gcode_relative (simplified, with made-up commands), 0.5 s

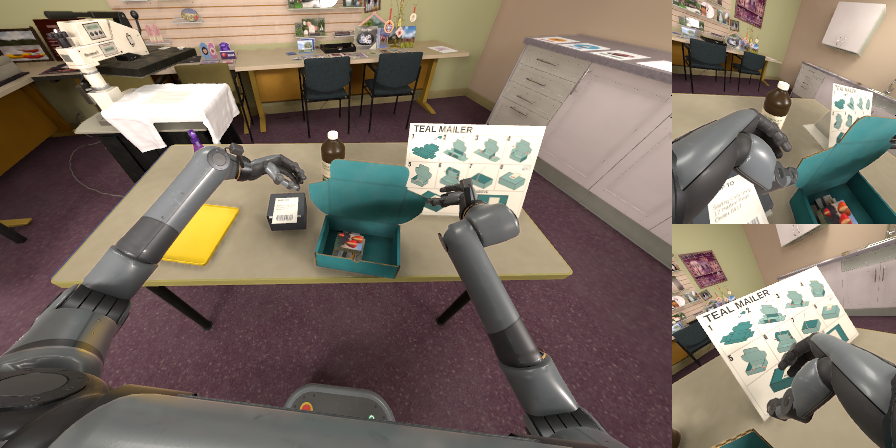R 640 -240 875, 61 54 -58, 65 -76 -2, 45, tips 17 16 124, 26 77 125, 6 78 125, -15 78 121. L 629 166 907, -12 -81 -58, -99 14 1, 24, tips 17 -26 124, 25 -67 125, 6 -67 125, -14 -67 121. Base. Head 6 49. Camera 128 8 1309, 66 6 -75, 10 -100 0

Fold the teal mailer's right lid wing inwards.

T1 G91 G1 X0.0 Y0.0 Z0.0 A0.0 B0.0 C0.0 S45.6
T2 G91 G1 X-1.7 Y-35.5 Z0.2 A0.0 B-0.5 C0.5 S24.1
